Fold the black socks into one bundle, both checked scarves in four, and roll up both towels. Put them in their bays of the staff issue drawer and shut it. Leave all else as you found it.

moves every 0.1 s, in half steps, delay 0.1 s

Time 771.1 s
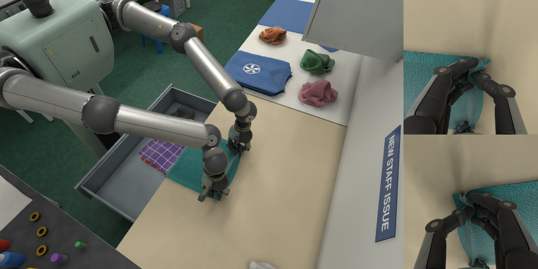C553 R509697331502600502412501547001t500496640i523505643m500514645r477505643e434601342 L532696374497600498588502452002t500510645i523503645m500490648r477500644e480598425

hold
Rt500512494m500488497r500495499
R494502501499500498500i500496499 L495498503499500498500
R492500502m500487496r500495498 L495496503498500496500
R493496504499500498500t500513493i500495499r500495498 L495494503498500496500
R493492504m500487496r500495498 L495490503498500496500
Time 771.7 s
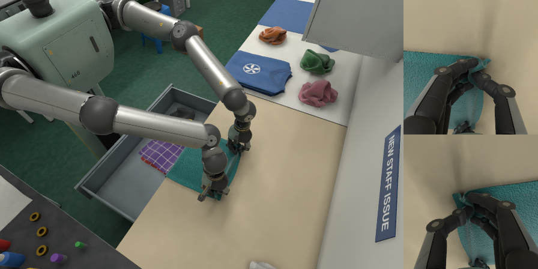C553 R509696331503600502412502547000t500496641i523504643m500514646r477504644e434599340 L531696374499600498588500452002t500510645i523503645m500490648r477501644e482597427

R491486505499502498500r500495498 L493486504498500496500
R490482503t500514493i500496498m500486495r500495498 L493484504498500496500
R490480503499500498500r500495498 L493482504498500496500
R491482505m500485495 L493482504
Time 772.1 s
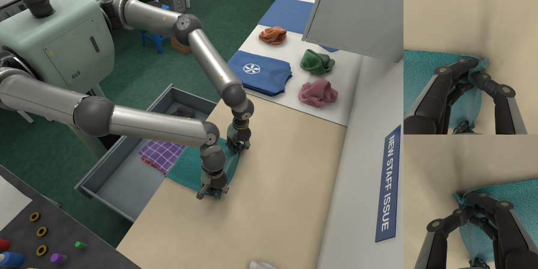C553 R508694331504600501412503548000t500496641i523502643m500514646r477503643e433596337 L531694374501600496588497452002t500510645i523503645m500490648r477501644e484594431

R492480502498500496500t500514492i500496499 L494482506498498496500
R490480503498500496500 L493480504
R488478504497500495500m500484494r500495498 L491478505497500495500
R491474505495500491500 L489476506495500491500
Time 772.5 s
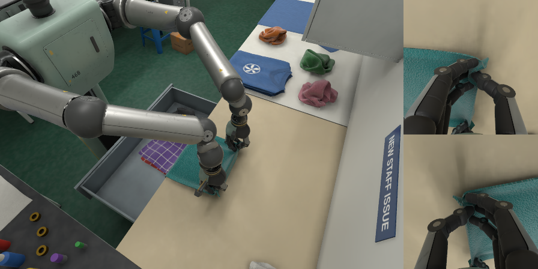C553 R507690332506600500412505547000t500497641i523500643m500514647r477502643e431592332 L530690375503600495588495453002t500510645i523503645m500490648r477501644e486590436

R491470505497500490500 L489472506493500490500
R489464506497500490500t500515492 L490468507494500492500
R488464507497500490500 L490466507495500491500
R488460504497500490500i500498499m500483494 L489462506495500491500
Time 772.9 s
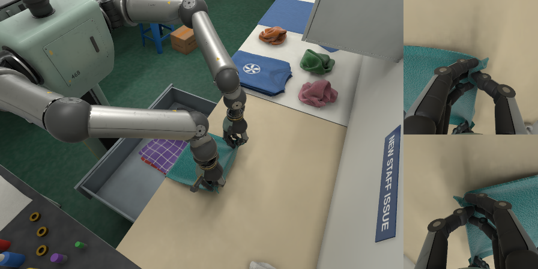C553 R506685333512599497413512547000t500497641i523499643m500514647r477501643e426585325 L528684375509599491588488453002t500510645i523503645m500490648r477501644e489585444

R487458505495502491500t500515491r500495498 L487460505494500492500
R488454507495502491500i500497499 L488456507494500492500
R486452508497500490500 L487454509495500491500
R486452508497500490500 L486450508495498491500
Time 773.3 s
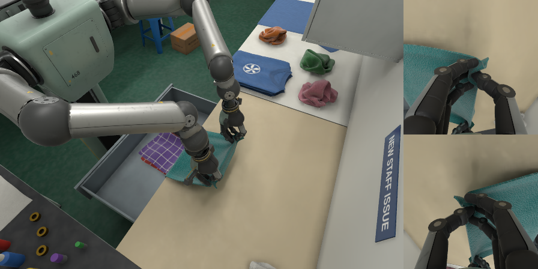C553 R503676334519598494414520547000t500497642i523499642m500515647r477501643e421579319 L527676376516598487587480454002t500510645i523503645m500490648r477501644e490579452

R485448506497500490500m500482494r500495498 L486448508494498492500
R485446506495500491500 L484448508494500494500
R486442508495500491500 L484444508494500494500
R486448508496500493500 L486450508496500493500
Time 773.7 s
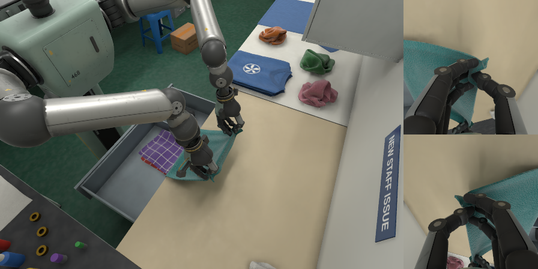C553 R501665335526596491416527547000t500497642i523498642m500514647r477501643e416572314 L524665378522596483586473456002t500510645i523504645m500490648r477501644e490573459

R491472505 L491472505
Rt500516490 L496492502499500498500
hold
hold
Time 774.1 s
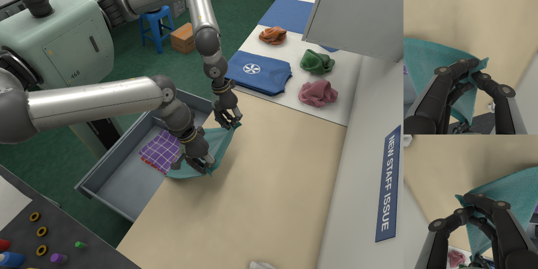C553 R499658336529595490417531546000t500497642i523497642m500514647r477501644e413568313 L522658379525595481585469456002t500510645i523504645m500490648r477501644e490570463

hold
hold
R497496499
hold
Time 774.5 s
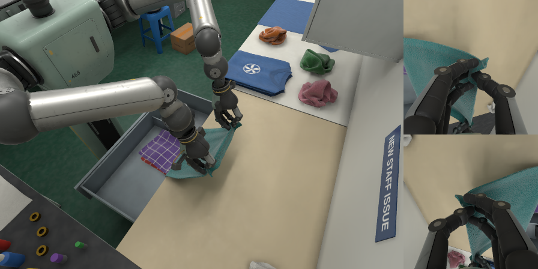C553 R499659336529595490417530546000t500497642i523497642m500514647r477501644e413568313 L522659379525595481585469456002t500510645i523504645m500490648r477501644e490570463

hold
R498498501
hold
hold
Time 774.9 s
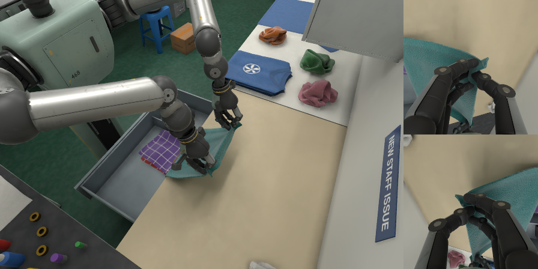C553 R500658336529595490417530546000t500497642i523497642m500514647r477501644e413568313 L522659379525595481585469456002t500510645i523504645m500490648r477501644e490570463

hold
hold
hold
hold
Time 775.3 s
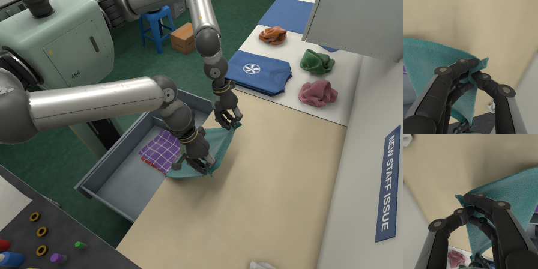C553 R499658336529595490417530546000t500497642i523497642m500514647r477501644e413568313 L522659379525595481585469456002t500510645i523504645m500490648r477501644e490570463

hold
hold
hold
R497472499497502495500 L497470499497500495500
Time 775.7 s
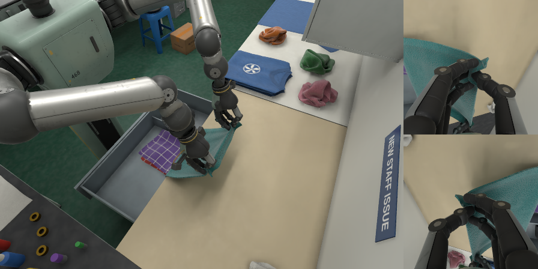C553 R500658336529595490417530546000t500497642i523497642m500514647r477501644e413568313 L522659379525595481585469456002t500510645i523504645m500490648r477501644e490570463

R499444498494502489500 L499444498494500489500
R499430498495500487500 L499432498493498488500
R499436498493500488500 L499434498493498488500e490468510
R503442494493502488500 L504440495494500489500
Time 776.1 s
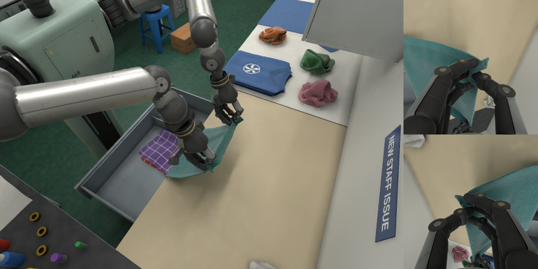C553 R500649336535593487419537546000t500497642i523497642m500514647r477501644e410563312 L523649378530593478583463458002t500510645i523504645m500490648r477501644e489566466

R508442494493502488500 L509442495494500489500
R508446494494500489500 L509446495494500489500
R508446494494500489500 L508446494493498488500
R508450494493500488500 L508450494493498488500
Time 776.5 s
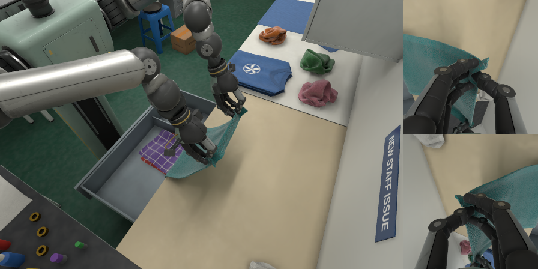C553 R502637334543589483423546544000t500497642i523497642m500514647r477501644e407558312 L525637377538589474579454460002t500510645i523504644m500490648r477501644e487560468

R509452491493502488500 L510450493493500488500
R509456491493502488500 L510456493493500488500
R511456492493500488500e492482506 L511458492493498488500
R513460491494500489500 L513460491494498489500
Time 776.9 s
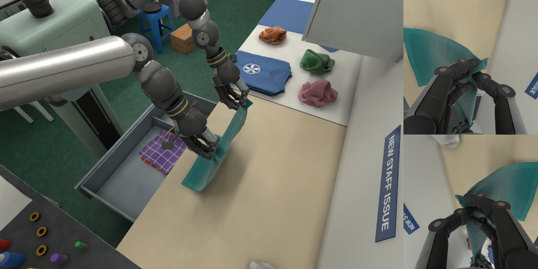C553 R504627332550584478428554542000t500497642i523497642m500514647r477501644e404554312 L527626375546584470575445463002t500510645i523504644m500490648r477501644e485556470

R514460488495502491500 L517460489495500491500
R519460485495502491500 L520460487495500491500e493486490
R523460483495500491500r500495497 L524460485494500489500
R524462481495500491500 L525462482494500489500
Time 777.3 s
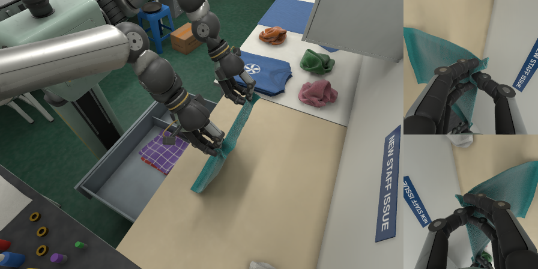C553 R509618330556579475432561540000t500497642i523497642m500514647r477501644e403551314 L531618373552579467571439466002t500510645i523504644m500490648r477501644e483553469

R525464480495500491500 L526464481495500491500
R528466480495502491500t500516491r500495498 L531466481495498491500
R530468480494502489500 L533468480495498491500
R530474480494500489500 L531472481494500489500
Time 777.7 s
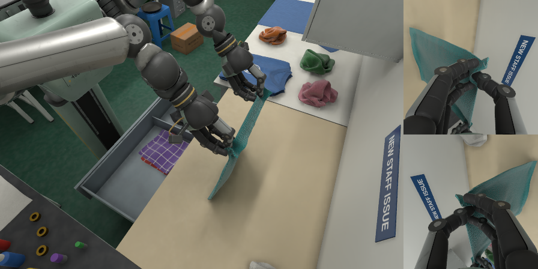C553 R515610325561575472436566539000t500497642i523497642m500514647r477501643e404549315 L538610368557574465567433468002t500510645i523504644m500491648r477501644e482551466

R528480480495500491500i500498499m500482493 L529478482494500489500
R529484482495502491500t500516490r500494497 L528484485495500491500
R527490483495502491500 L528490485495500491500
R526496484496500493500 L526496486496498493500
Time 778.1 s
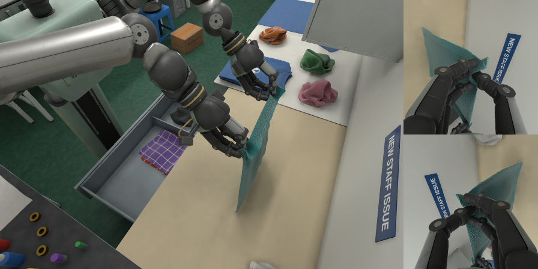C553 R522606321565569469441572536000t500497642i523497642m500514648r477501644e406550317 L545605364562569462563428471002t500510645i523504644m500491648r477501644e482552463

R526498484497500495500 L526500486497500495500
R525502482498500496500 L528500485497500495500
R527504483498500496500 L528502485
R527506483498502496500 L526504486498500496500
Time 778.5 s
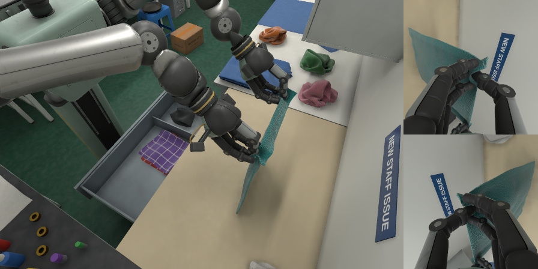C553 R529606317568566468444575534000t500497642i523496642m500514648r477501644e408552318 L552605360565565461560425472002t500510645i523504644m500491648r477501644e483554460

R526506484497502495500 L527506488498500496500
R520506487 L524506490498500496500
R518506491498500496500 L518508491497500495500
R511508492498500496500 L513508495e501508486
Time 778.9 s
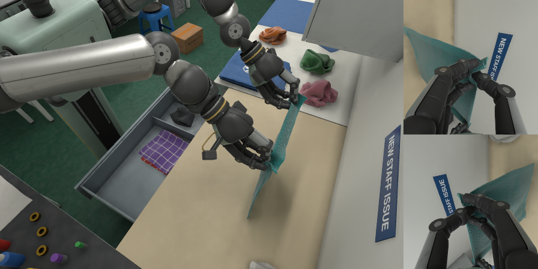C553 R535607314569564466446577534000t500497642i523496642m500514648r477501644e412555320 L558607357566564460558423473002t500510645i523504644m500491648r477501644e483557456

R504510495498500496500 L508508498498498496500
R497510499 L498508501
R492510502501500502500e504504503 L491512505501500502500
R487512505e503502501 L488512507
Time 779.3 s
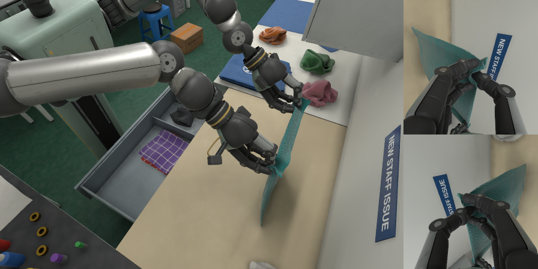C553 R538610313571562466447578533000t500497642i523496642m500514648r477501644e413557320 L560609356568562460556421474002t500510645i523504644m500491648r477501644e484557454

R484516508503500501500e501504497 L485516510502500504500
R480520509504500503500e499508494 L482520512502500504500
R476522510502500504500 L477522512500500504500
R475522513502500504500 L475524513
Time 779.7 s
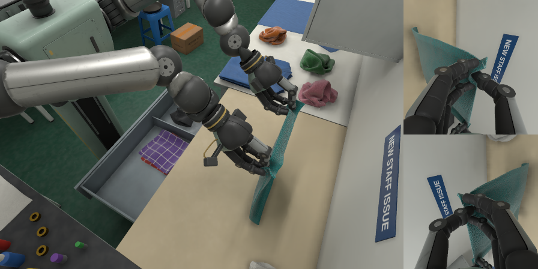C553 R535614314569564467445577534000t500497642i523496642m500514648r477501644e412557319 L558613357566564461558423473002t500510645i523504644m500491648r477501644e484558456

R474524514502500504500 L474524516502500504500
R474524514502500504500 L474526516
R475522513 L475524513502500504500
R483514507 L482516509
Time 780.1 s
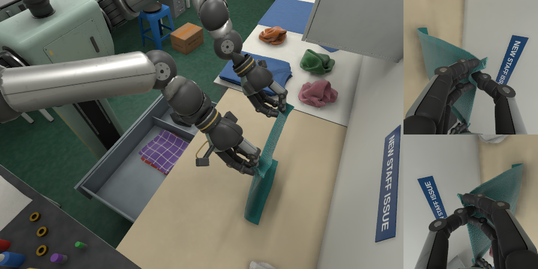C553 R530619317568566468443575535000t500497642i523496642m500514648r477501644e411558316 L552619360565566461560425473002t500510645i523504644m500491648r477501644e485559459

R492504502
hold
hold
R488510507503500505500 L488510507502502504500
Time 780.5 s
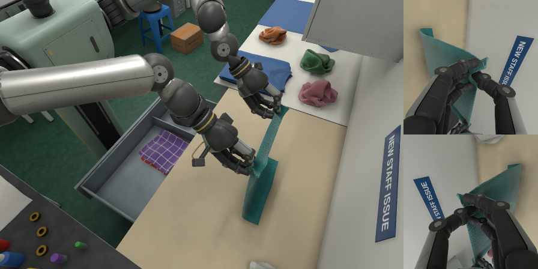C553 R528621318567567468443574535000t500497642i523496642m500514648r477501644e410558315 L551621361564567462561426472002t500510645i523504644m500491648r477501644e486560460

R477522512505500509500 L477522512504502507500
R470526516505500509500 L472526515505500509500
R468528517505500509500 L468528517505500509500
R466532516505498509500 L466530518505500509500
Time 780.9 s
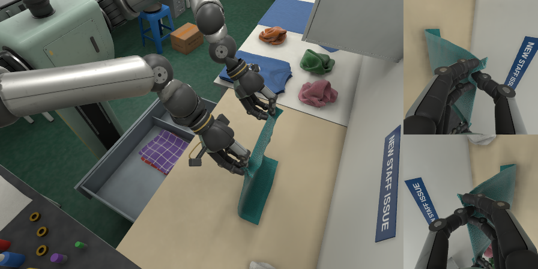C553 R524626320564571470439571537000t500497642i523496642m500514648r477501644e410559314 L547626363561570463564429470002t500510645i523504644m500491648r477501644e486561461

R466534518505498509500 L466532518505500509500
R466532518505500509500 L466532516505500509500
R465532519506500511500 L465534519506500511500
R465532519506500511500m500481493 L463534520506502511500e503504501
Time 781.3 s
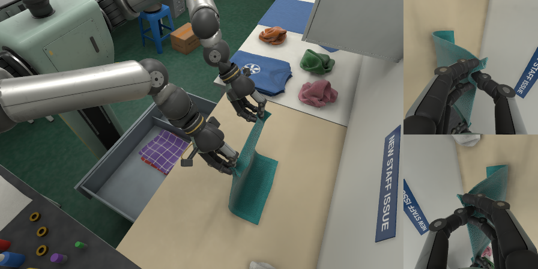C553 R517633324559576473435565539000t500497642i523496641m500514648r477501644e409560312 L540633367556576466568435468002t500510645i523504644m500490648r477501644e487562463

R465534519506500508500 L463534520505502509500
R465536519505500509500 L465532519505500509500
R464534517505500509500e501506497 L465534519506500511500
R466532518506498511500 L466534518506500511500
